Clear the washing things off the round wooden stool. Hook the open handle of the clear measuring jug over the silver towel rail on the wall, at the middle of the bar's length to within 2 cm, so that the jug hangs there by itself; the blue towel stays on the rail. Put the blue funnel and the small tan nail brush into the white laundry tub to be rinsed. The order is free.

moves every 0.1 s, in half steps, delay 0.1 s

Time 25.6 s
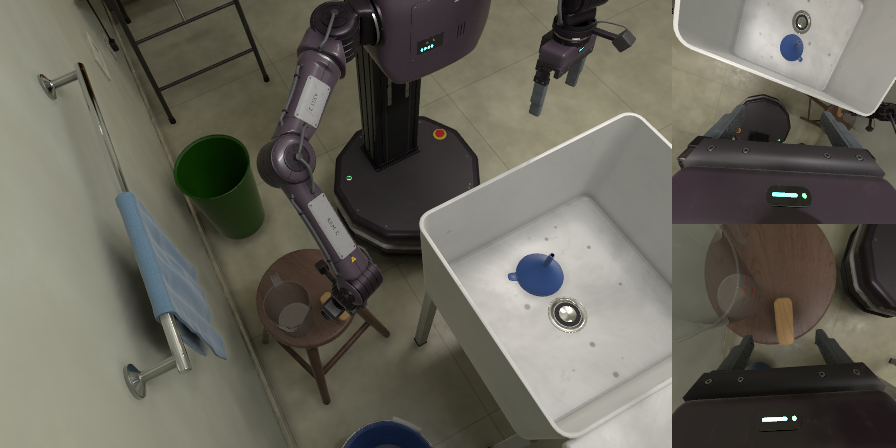C562 R470824361478595521570500572090e458707393 L587707421499598480427486433110e618627507

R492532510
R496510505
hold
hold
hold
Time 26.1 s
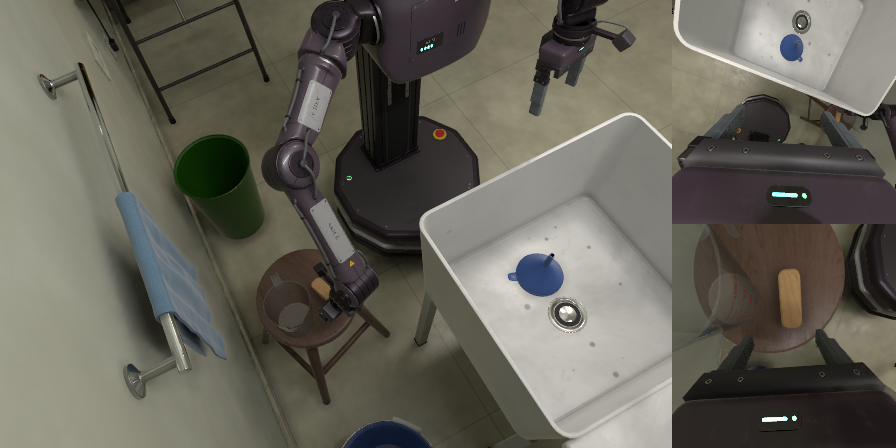C562 R468829362478595521570500572090e458710394 L587707421499598480427486433110e618627507

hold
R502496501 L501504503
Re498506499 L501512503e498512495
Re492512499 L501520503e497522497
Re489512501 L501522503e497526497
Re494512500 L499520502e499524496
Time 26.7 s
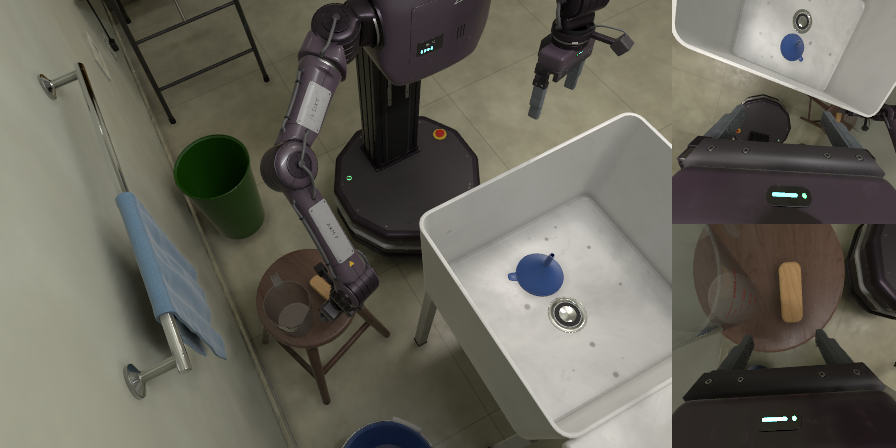C562 R469828361478595521570500572090e456711394 L587710421499598480427486433110e618631507

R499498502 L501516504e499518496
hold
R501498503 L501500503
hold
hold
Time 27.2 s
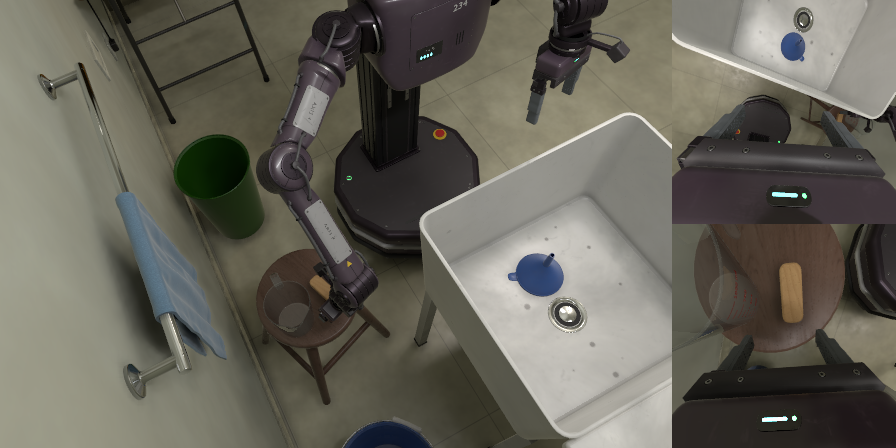C562 R469828362478595521570500572090e455712394 L587713421499598480427486433110e618633507

R499498502500498500520
R497500508500486500500
R493502514499472502500
R492502516499464504500
R492500516499462504500
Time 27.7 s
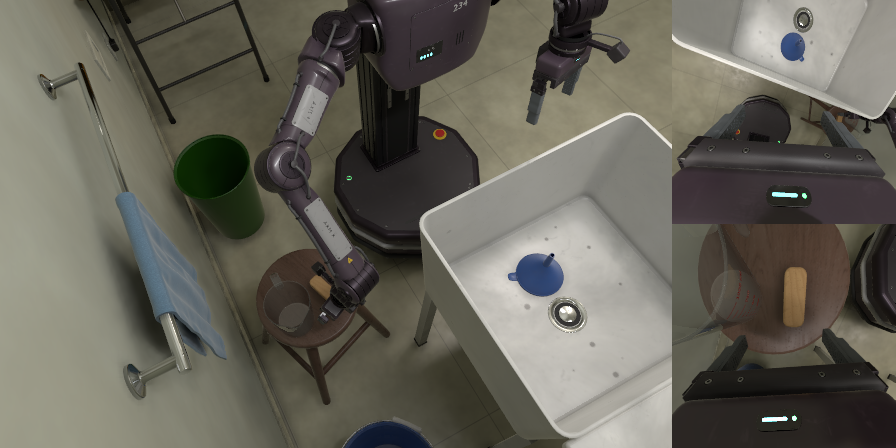C562 R467829364474595516556501583110e453711394 L587713421499598480427486433110e618633507

R492500516501462503500
R492502516501462503500e482508511
R493502514499462502500e477514513
R492502516499464502500
R495502515499464502500
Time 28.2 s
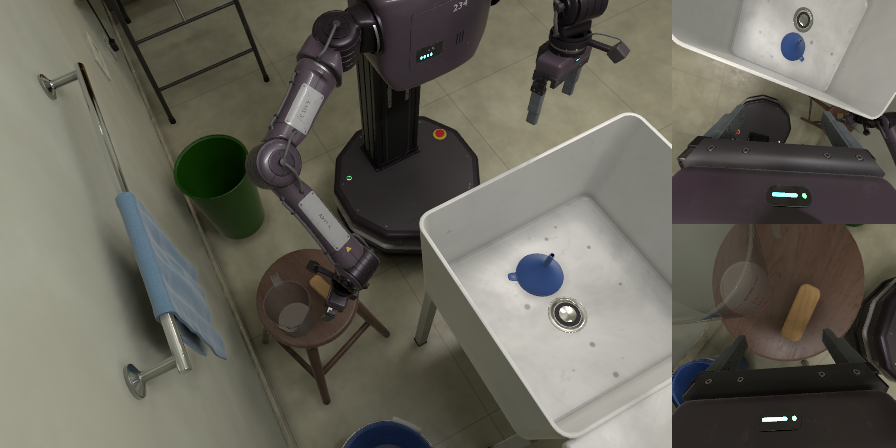C562 R465830368468594506522502597110e448711397 L587713421499598480427486433110e618633507

R495502515499462504500
R493502514501462504500
R493502514501464503500e482502511
R495502515499464502500e478506514
R494502517499464502500e482498511
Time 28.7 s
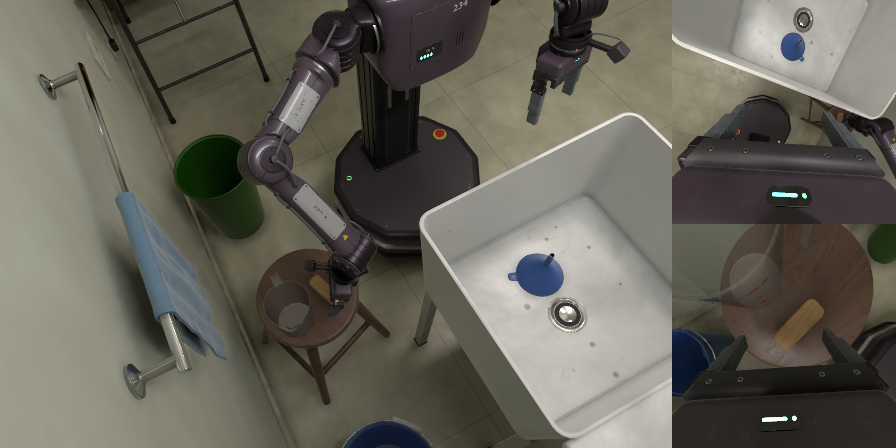C562 R463831371465594494487502599110e443711399 L587713421499598480427486433110e618633507

R495500515499462502500e483500511
R495500513499462502500e475502517
R495502515499464502500e477504518
R495502515499464502500e480498514
R495504515499462502500e476502519
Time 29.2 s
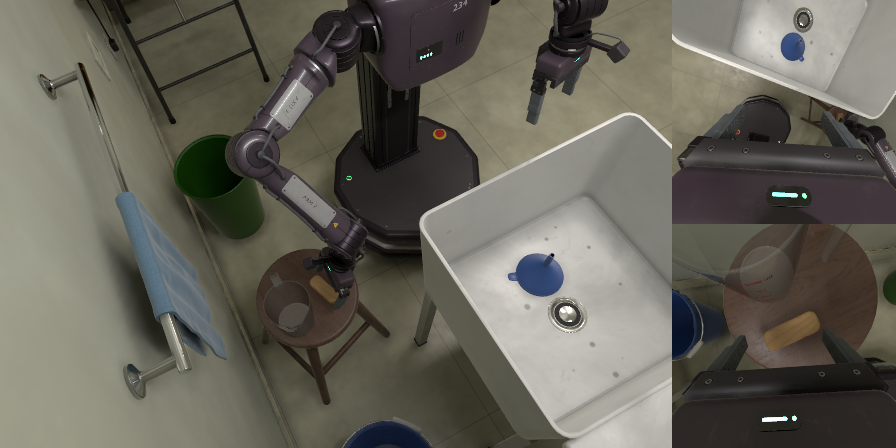C562 R462832375467593483456501590110e438711403 L587713421499598480427486433110e618633507

R495506513499464502500e478508522
R490518509499466504500
R489528502499470502500
R488534498500482500500e497518508
R489534494
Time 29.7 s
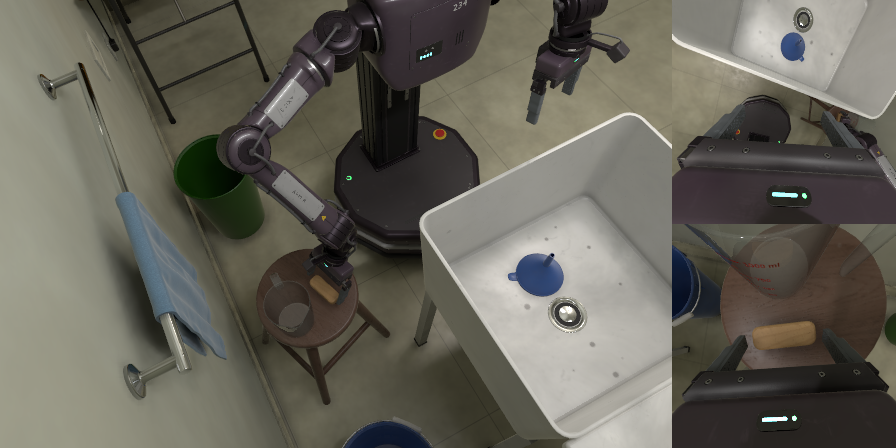C562 R459838376472592473430500571110e433713408 L587713421499598480427486433110e618633507

R493520496
R501504498
hold
hold
R499498502500500500460
R500498500500500500460
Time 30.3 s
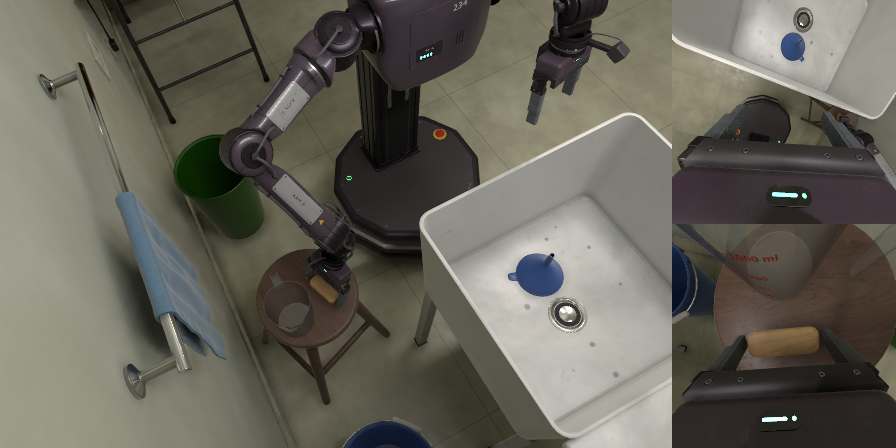C562 R459841376473592473430500571110e434715407 L587713421499598480427486433110e618633507

R502498501500500500460
hold
hold
R499498502500500500460
R499498502500500500490
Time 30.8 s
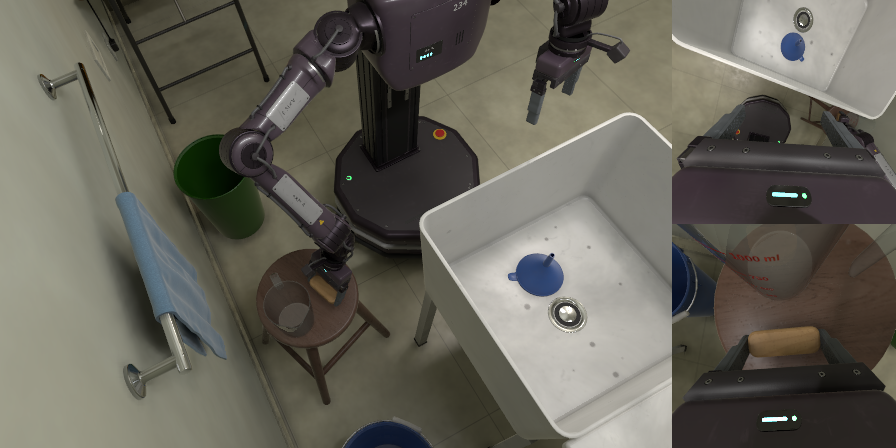C562 R459841376473592473430500571094e434715407 L587713421499598480427486433110e618633507

R499498502500500500490
R499498502499500502490
hold
hold
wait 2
R511464512
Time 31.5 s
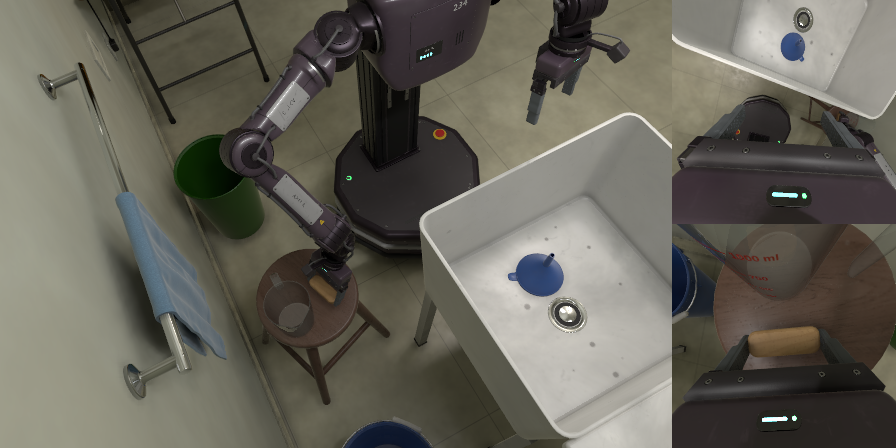C562 R459841376472592473430500571094e434715407 L587713421499598480427486433110e618633507

R523428520
R531406521501498498500
R535400516501496498500
R539402496506490496500
R544406477508484494500
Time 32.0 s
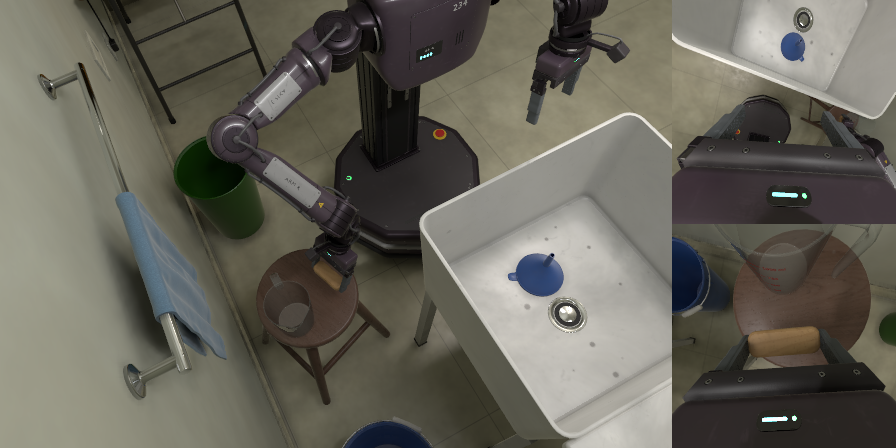C562 R466820380475593473428500569094e426706413 L587713421499598480427486433110e618633507

R548412459511480491500
R551420450512476489500
R550422445512474489500
R550418445512474489500
R550414452510474489500e518478479
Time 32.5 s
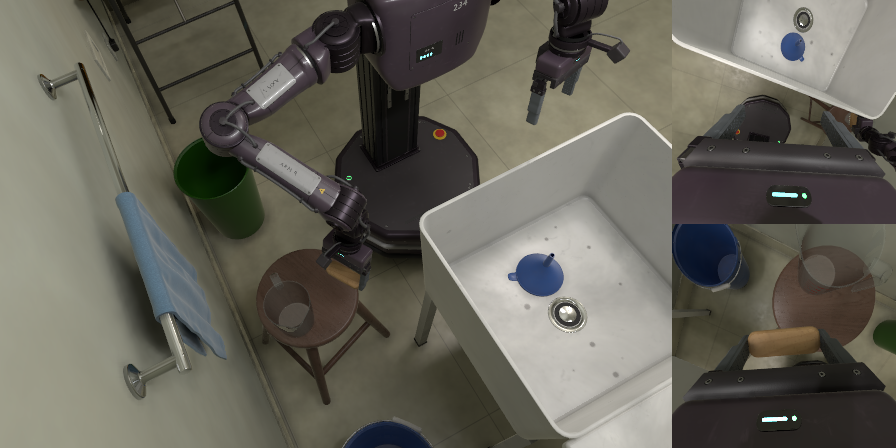C562 R479797367489597479414501552094e427702412 L587713421499598480427486433110e618633507

R549412455508474488500
R547408461506474489500
R546406469505474491500
R544404475501474490500e520474484
R543402479499474489500e517458489
